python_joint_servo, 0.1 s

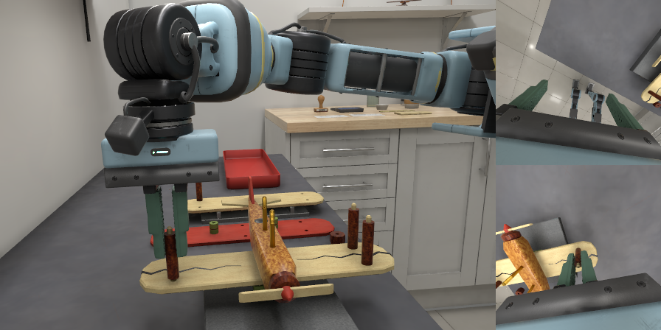R joints 131 18 -95 59 -82 92 -35, 652 -147 111, 0 0 -100, 97 -25 0, 12. L joints 145 42 -90 113 -69 97 -108, 445 169 202, 0 0 -100, 0 -100 0, 110. Torso joints 327. Base. Camera 713 254 288, -35 -91 -22, -93 36 -3
right.servo_j([2.281, 0.314, -1.654, 1.030, -1.429, 1.608, -0.605])
right.gripper.move(0.012)
left.servo_j([2.529, 0.725, -1.572, 1.966, -1.199, 1.693, -1.877])
left.gripper.move(0.110)
torso.move(0.327)
base.move(0.000, 0.000, 0.000)

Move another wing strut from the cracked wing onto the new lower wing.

right.servo_j([2.302, 0.342, -1.645, 1.052, -1.422, 1.629, -0.609])
right.gripper.move(0.009)
left.servo_j([2.530, 0.723, -1.572, 1.965, -1.199, 1.693, -1.876])
